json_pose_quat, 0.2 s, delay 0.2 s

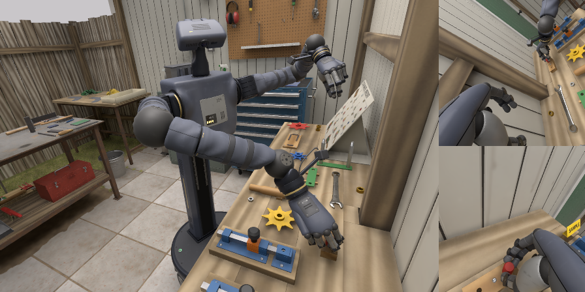R 682 -95 46, 19 36 -91, 88 -47 0, 13, tips 15 30 124, 24 59 125, 6 59 125, -10 40 63, -21 39 56. L 462 280 302, 38 5 -92, -66 72 -23, 47, tips 15 -16 124, 24 -78 126, 7 -78 125, -10 -40 66, -21 -39 59. Base. Camera 850 -530 508, -73 54 -42, 62 78 -8
{"right": {"position": [0.682, -0.095, 0.046], "rotation": [0.105, -0.838, -0.505, -0.178], "gripper": 0.013, "thumb": [0.015, 0.030, 0.124], "index": [0.024, 0.059, 0.125], "middle": [0.006, 0.059, 0.125], "ring": [-0.010, 0.040, 0.063], "little": [-0.021, 0.039, 0.056]}, "left": {"position": [0.462, 0.280, 0.302], "rotation": [0.190, -0.374, 0.906, -0.048], "gripper": 0.047, "thumb": [0.015, -0.016, 0.124], "index": [0.024, -0.078, 0.126], "middle": [0.007, -0.078, 0.125], "ring": [-0.010, -0.040, 0.066], "little": [-0.021, -0.039, 0.059]}, "base": [0.000, 0.000, 0.000]}

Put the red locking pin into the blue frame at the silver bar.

{"right": {"position": [0.678, -0.101, 0.101], "rotation": [0.103, -0.842, -0.498, -0.180], "gripper": 0.000, "thumb": [0.016, 0.039, 0.122], "index": [0.023, 0.054, 0.124], "middle": [0.006, 0.054, 0.124], "ring": [-0.010, 0.040, 0.059], "little": [-0.021, 0.039, 0.053]}, "left": {"gripper": 0.048, "index": [0.023, -0.078, 0.125]}}
